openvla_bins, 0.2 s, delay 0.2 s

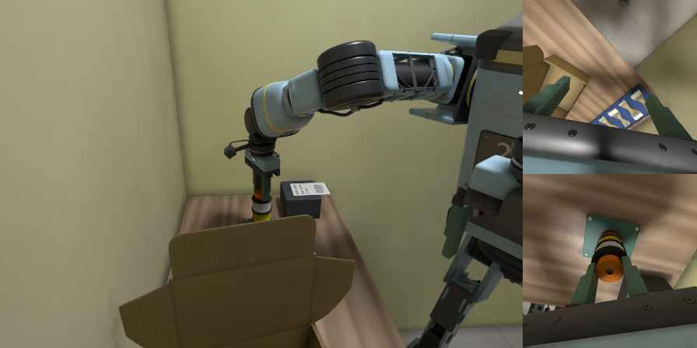R 1 52 925, -1 89 45, -48 -40 78, 35. L 270 112 372, 0 89 45, 59 36 -72, 110. Camera 602, 1 -89 -45

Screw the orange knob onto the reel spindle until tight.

128 128 128 129 133 130 1 128 128 128 128 128 128 255
